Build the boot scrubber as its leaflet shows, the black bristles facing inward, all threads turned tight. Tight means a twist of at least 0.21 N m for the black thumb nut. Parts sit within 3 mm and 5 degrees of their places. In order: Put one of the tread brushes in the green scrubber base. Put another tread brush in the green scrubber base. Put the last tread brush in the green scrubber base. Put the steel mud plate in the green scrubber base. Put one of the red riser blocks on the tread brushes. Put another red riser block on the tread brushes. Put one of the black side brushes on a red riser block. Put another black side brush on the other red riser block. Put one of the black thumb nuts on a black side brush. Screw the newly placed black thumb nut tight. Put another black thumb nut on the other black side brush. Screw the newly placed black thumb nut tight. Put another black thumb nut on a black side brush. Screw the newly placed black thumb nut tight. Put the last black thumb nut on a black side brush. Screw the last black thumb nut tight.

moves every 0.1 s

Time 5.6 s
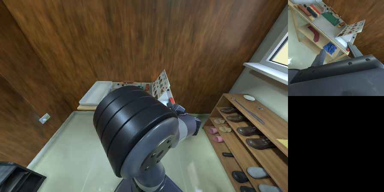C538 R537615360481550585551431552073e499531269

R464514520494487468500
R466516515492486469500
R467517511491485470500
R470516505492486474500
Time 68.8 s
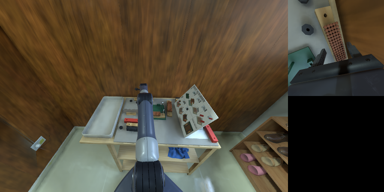C538 R504680470501589545503455589071e504599362

hold
hold
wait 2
R502507503
R503515507
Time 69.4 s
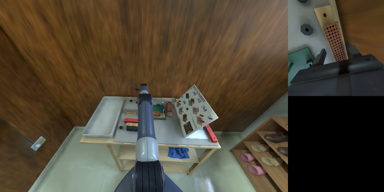C538 R504682471501589545503455589071e504601363

R503517508500500499500
R501512506
R500507503
hold
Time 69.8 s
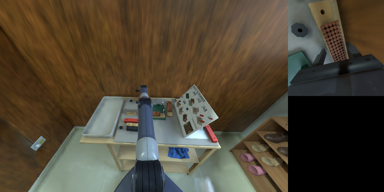C538 R505687473502589545503455589071e504612365

hold
R500498499500500500460
R500498499500500500460
R500499499500500500460
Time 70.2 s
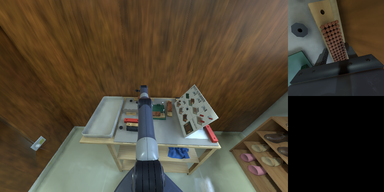C538 R505687473502589545503455589056e504612365

R500498499500500500460
R500502498500500500490
R500506498499500500490
R500506498499500500490
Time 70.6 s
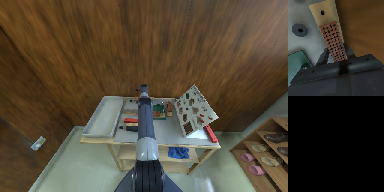C538 R505685474502589545503455589050e504611365

R500506498500500500490
hold
hold
hold
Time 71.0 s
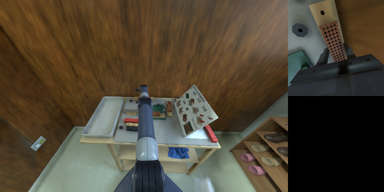C538 R505685474502589545503455589050e504611365

R500495498
R500484498
R501476499500500500490
R501473500500499500490
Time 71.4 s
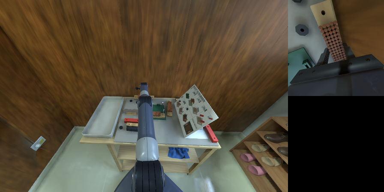C538 R505678473502590544503456590047e504607364

R500483499500500500490
hold
hold
R500498499
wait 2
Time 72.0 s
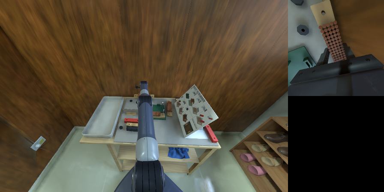C538 R505676473502590544503456590047e504605364

R502484490
R505470481498500500500
R511464472496500500500
R516470466494500501500
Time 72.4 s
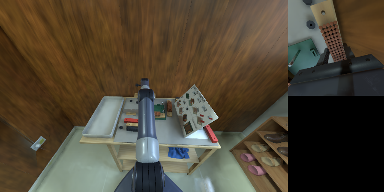C538 R508665465502591541503459591047e505590359

R520473462493501501500
R523477460492501500500
R526480459492501500500
R527484459492501500500
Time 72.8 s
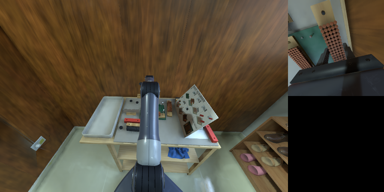C538 R518655448502595531504469595047e510572350

R526487460492501500500
R524490463492501500500
R517497473493501500500
R510504484495500500500
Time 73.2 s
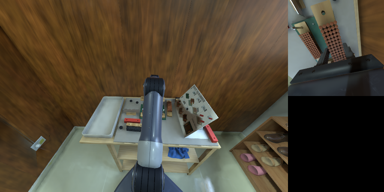C538 R526653435501598521505479598047e514564344

hold
R502501498
hold
hold
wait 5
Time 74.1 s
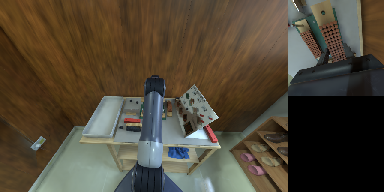C538 R527654434501598520505480598047e515564344

R500502499499501500500
R500505499
R500507499
R500506499
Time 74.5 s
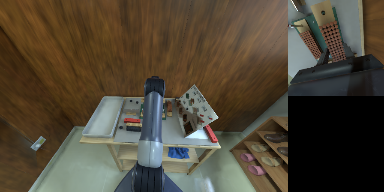C538 R527656434502598518506482598047e515565345

R500505499
R500504499
R500504499
R500504499
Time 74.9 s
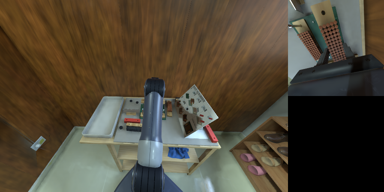C538 R527659434502598519506481598047e515566345

R500502499
hold
hold
R500512499
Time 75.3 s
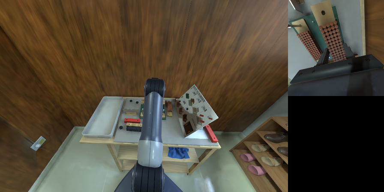C538 R527660434502598519506481598047e515566346

R500527499
R500534500
R500532500
R500530499
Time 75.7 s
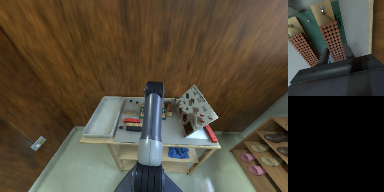C538 R527675434502598518506482598047e516572350

R500526499
R500519499
R500510499
R500504499
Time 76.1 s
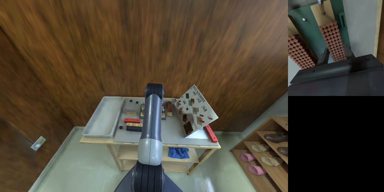C538 R527682434502598518506482598047e516577352

hold
hold
R500500499500500500511
hold
hold
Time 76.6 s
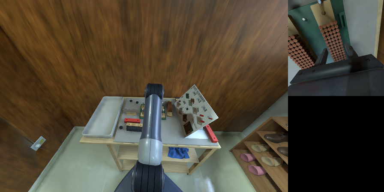C538 R527683434502598518506482598058e516577353

hold
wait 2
R503482496502495498500
R507466493505489495515
R516464490508481492500
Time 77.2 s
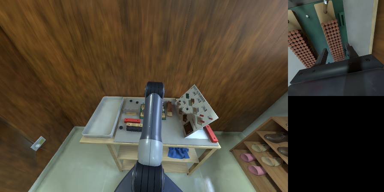C538 R528675433503597522498478598063e516571349

R526471489509474490500
R533477488509471488500
R537482488507471487500
R539488489504470486500
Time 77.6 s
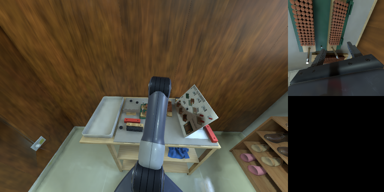C538 R542665428507593536455471584073e521560339

R540492490502470486500
R539495489500470486500
R538498489498470486500
R536502491495470487500
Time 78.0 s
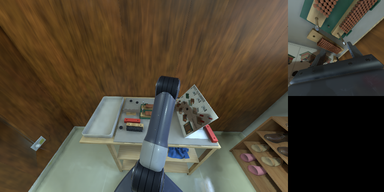C538 R559663423508591540418483554073e529559335

R534507492493471488500
R524515498493476491500
R515523503494482494500
R507525506497490497500
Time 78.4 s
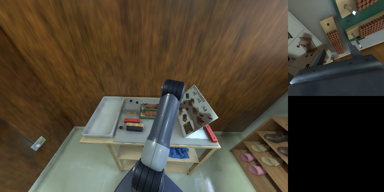C538 R570669422506594534402499521073e536565339

R503519506
R501510503
hold
hold
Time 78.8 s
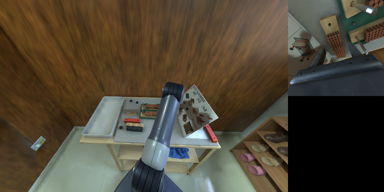C538 R571675424506594533402500519073e537570342

hold
R499499500
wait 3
R500509503499500500500
R501518506
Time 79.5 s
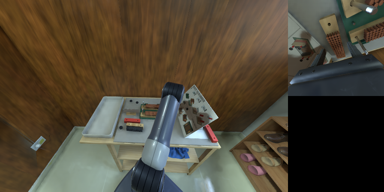C538 R571676425506594533402500519073e537571343

R501521506499499499500
R501515505
R500508503500500500500
hold
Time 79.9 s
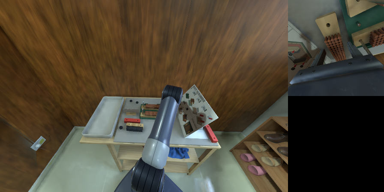C538 R571683427506595532402501518073e538577346

R499499499
R499499499500500500460
R499499499500500500460
R500499499501500500460
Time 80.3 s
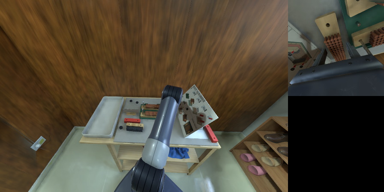C538 R571684427506595532402500518065e538577346

R500499499501500500460
R500499499500500500460
R499499499500500500490
R499499499500500500490
R499499499500500500490
hold
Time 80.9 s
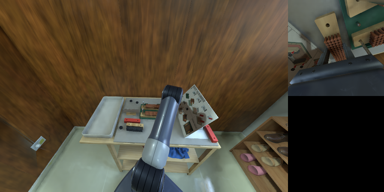C538 R571684427506594533402500518045e538576346

hold
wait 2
R497483493
R495466487
R493454483
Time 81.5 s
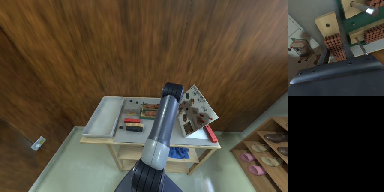C538 R570674424506594533402500518045e537571343

R492452481
R492451481
R492453482500498500500
R488464488500488500500
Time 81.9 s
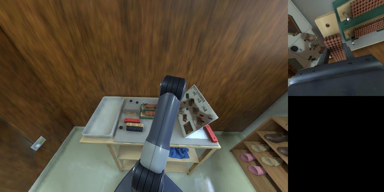C538 R566654416505594533401500514045e532556332

R484479494500477500500
R481489500500471500500
R477493502500467500500
R475496503500467500500
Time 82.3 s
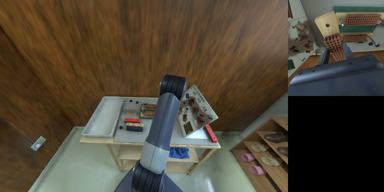C538 R557650417490594531405500470045e531554329

R474496504501466500500
R473497504501466500500
R473498504500466500500
R474499503500467500500
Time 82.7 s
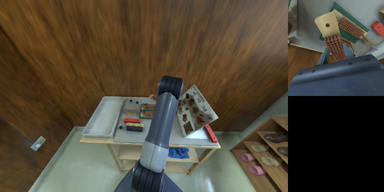C538 R546649419475594522432499427045e530557333

R475499503501467500500
R476500502501467500500
R479502502500467500500
R483508501500469500500
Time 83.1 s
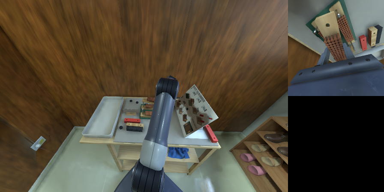C538 R536650420467594508476500403045e529562339

R488515500500474501500
R493527500500485501500
R498537500
R500534499
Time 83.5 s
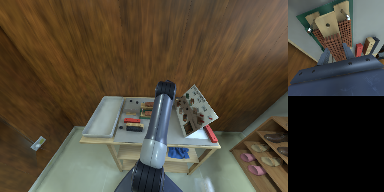C538 R534662420466594501494499400045e529570346

R500522499
R500511499
hold
hold
hold
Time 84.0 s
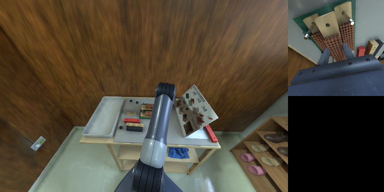C538 R534668420466594502494499400045e530573347

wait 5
R499503499
R499507499
R499513500
R499516500
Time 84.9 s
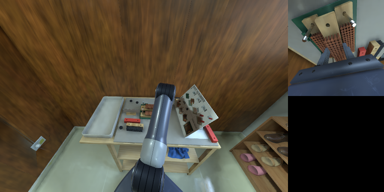C538 R534670420466594502494499400045e530575348

R499515499
R500512499
R500509499
R500506499
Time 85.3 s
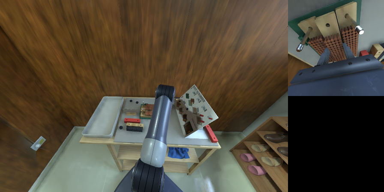C538 R533678420466594502494499400045e530578350

R500502499
hold
hold
R500499499500500500513
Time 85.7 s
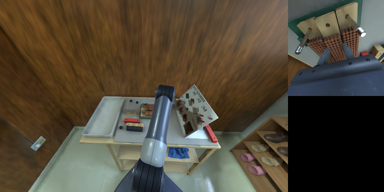C538 R534678420466594502494499400045e530578350

hold
hold
hold
hold
hold
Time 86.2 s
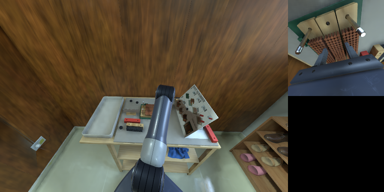C538 R534678420466594501494499400058e530578350

R495482500507501497500
R489465502515502493472
R477460502520503489500
R466467501522504486500
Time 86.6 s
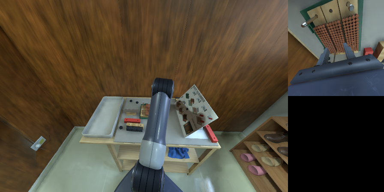C538 R529667421475595520492518402049e524563342

R457474500521504485500
R453480498517504484500
R453487498510503485500
R451491497505503486500
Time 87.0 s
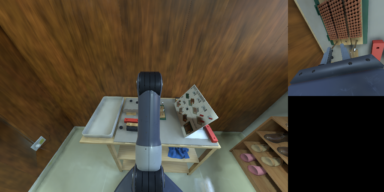C538 R507658421502590544496544410030e507550331

R450496495499503486500
R451499494494504485500
R452504494488504485500
R454508493483505485500
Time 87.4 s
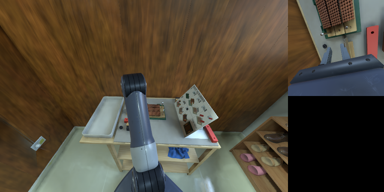C538 R485659419524592532500533406030e491553332

R458515491477505486500
R465520490474505487500
R479522492480504491500
R493520495489502496500
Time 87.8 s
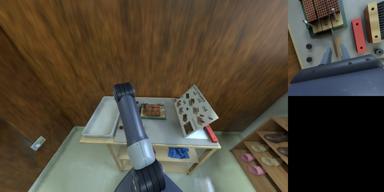C538 R473667416540592501496503400030e478571344

R500512497
hold
R501499499500500500500
hold
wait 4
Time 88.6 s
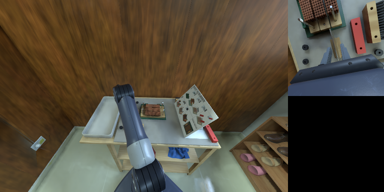C538 R473669416541591499496500400030e477575346

R506508503499500500500
R511517506
R511521505499501500500
R508517502
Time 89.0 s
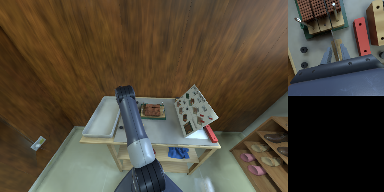C538 R476675418541591497496499400030e478579349

R508515499
R508513498
R505508499
hold
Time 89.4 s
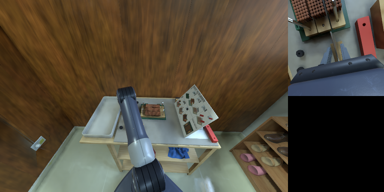C538 R479681417541591497495499400030e478581351

hold
R500499499500499500470
hold
R500499499500500500500
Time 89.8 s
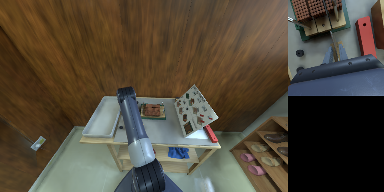C538 R479681417541591497496498400021e478581351

hold
hold
hold
hold
hold
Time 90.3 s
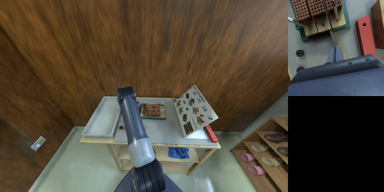C538 R479681417541591497496498400004e478581351

R501480499
R503460500
R512450504
R522452509500501501500
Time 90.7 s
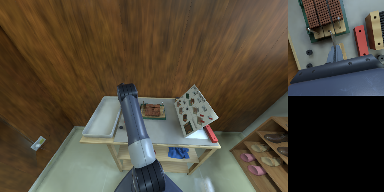C538 R482665419541591497496498400004e481575348

R532459515
R540468519500500501500
R545476521501500501500
R548482522501501502500
